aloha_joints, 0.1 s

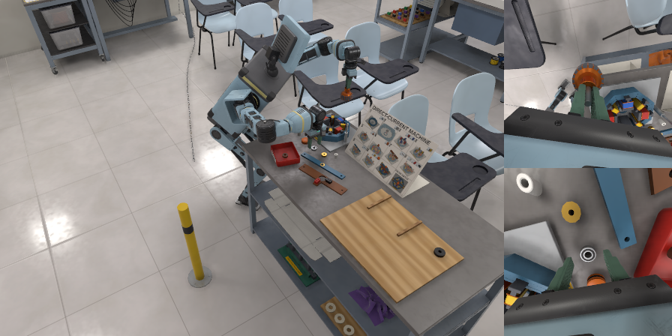R joints 142 48 -100 108 -79 88 93, 510 -230 36, -1 0 -100, -56 -83 0, 56. L joints 151 33 -91 82 109 -104 84, 568 197 186, 1 -1 -100, 54 -84 1, 12. Torso joints 253. Base. Camera 956 -1867 1395, -34 66 -67, 91 42 -4
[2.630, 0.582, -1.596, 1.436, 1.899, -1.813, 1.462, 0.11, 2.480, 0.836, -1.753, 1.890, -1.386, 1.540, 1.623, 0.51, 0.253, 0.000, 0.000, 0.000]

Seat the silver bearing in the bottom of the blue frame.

[2.636, 0.579, -1.593, 1.431, 1.903, -1.821, 1.461, 0.00, 2.478, 0.840, -1.752, 1.893, -1.389, 1.538, 1.623, 0.51, 0.253, 0.000, 0.000, 0.000]
